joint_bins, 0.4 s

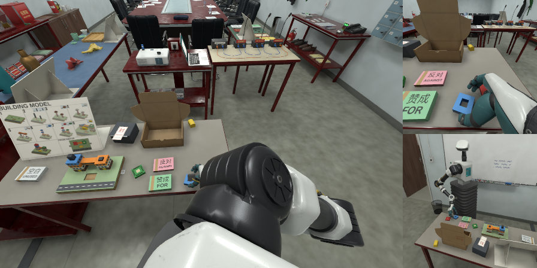R joints -53 19 118 -45 -43 136, 205 -357 44, 56 13 -82, 23 -97 0, 63, tips 15 8 124, 24 86 125, 7 85 125, -10 40 66, -22 39 59. Torso joints 426. Base. Head -65 48. Camera 25 -73 730, 29 -60 -74, -90 -43 0

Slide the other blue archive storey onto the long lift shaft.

138 121 113 124 137 126 167 128 128 128 128 128 128 128 128 128 128 128 128 128 128 128 128 128 128 128 128 128
